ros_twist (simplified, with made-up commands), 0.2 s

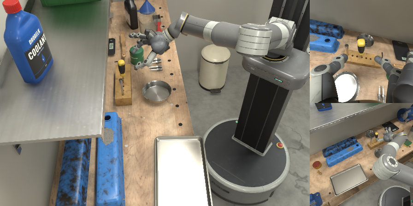R 452 -486 224, 56 -57 -60, -64 -76 13, 79, tips 0 -52 176, 30 125 157, 0 50 178, -30 125 157. Camera 1221 330 1107, -50 -46 -73, -65 76 -4

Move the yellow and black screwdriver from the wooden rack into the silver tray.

twist: {linear: {x: -0.001, y: -0.003, z: 0.000}, angular: {x: 0.00, y: 0.00, z: 0.00}}
gripper: {position: 0.079}
thumb: {thumb_x: 0.000, thumb_y: 0.000, thumb_z: 0.000}
index: {index_x: 0.000, index_y: 0.000, index_z: 0.000}
middle: {middle_x: 0.000, middle_y: 0.000, middle_z: 0.000}
ring: {ring_x: 0.000, ring_y: 0.000, ring_z: 0.000}
